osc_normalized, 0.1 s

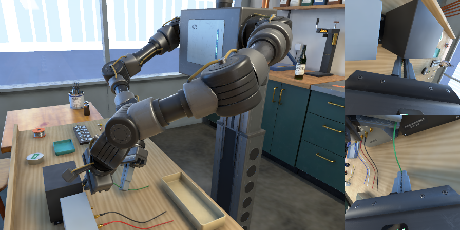R 530 153 25, 51 55 -66, 31 -83 -46, 1. L 639 154 74, 18 -61 -77, -3 -79 61, 7. Base. Camera 758 802 512, -49 -80 -34, -86 52 2

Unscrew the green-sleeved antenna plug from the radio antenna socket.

[0.000, 0.000, 0.000, 0.000, 0.000, 0.000, 1.00, 0.000, -0.001, -0.001, -0.104, 0.001, -0.009, 0.99, 0.000, 0.000, 0.000]
